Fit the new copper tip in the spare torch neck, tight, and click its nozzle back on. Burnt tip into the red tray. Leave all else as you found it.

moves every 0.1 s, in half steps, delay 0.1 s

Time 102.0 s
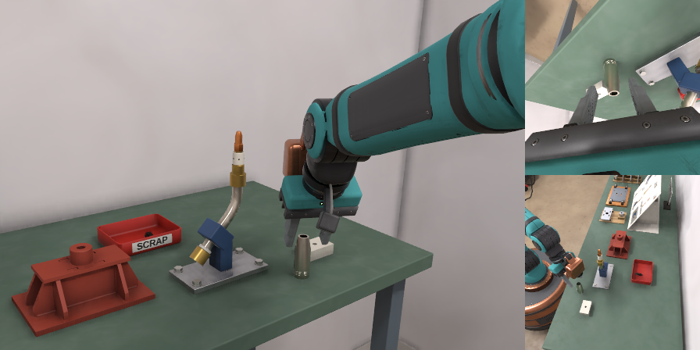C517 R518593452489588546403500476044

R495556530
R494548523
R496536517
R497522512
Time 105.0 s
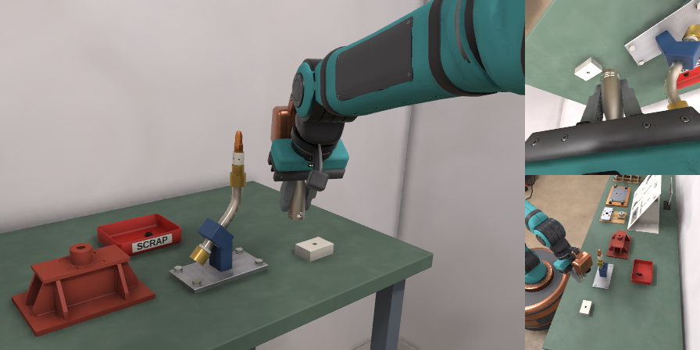C517 R512573459486588545404499471026

R458370506500492500500
R454374506500492500500
R444384509500490500500
R433398511502490501500
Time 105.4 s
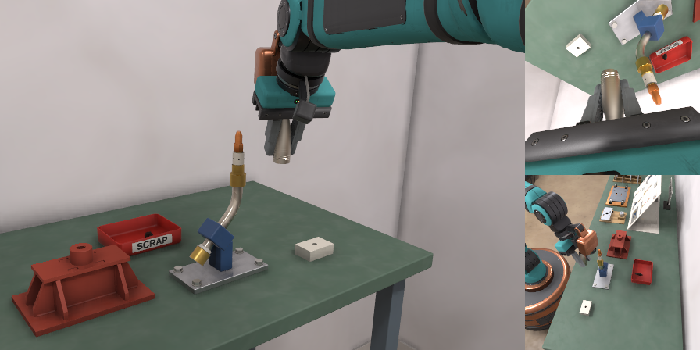C517 R504551461484589544406500466026

R427424514502490501500
R427450513502490501500
R442478510
R459498505499494502500
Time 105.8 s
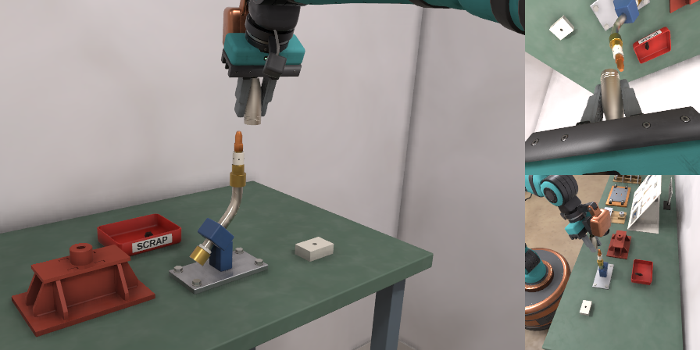C517 R491541463482588543408501461026

R480508500
R494510499
hold
R501502498
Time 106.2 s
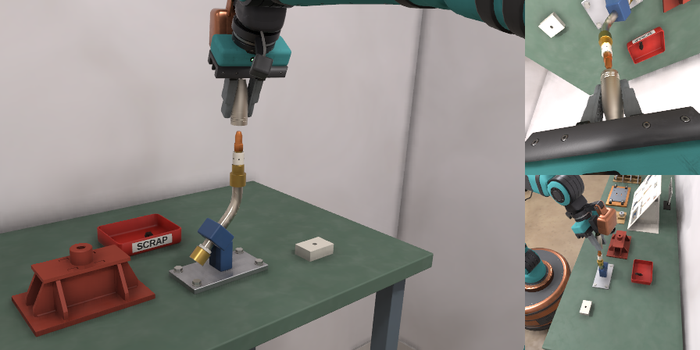C517 R489542464481588543409500459026

hold
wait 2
R501504498
R502510496
R502520496
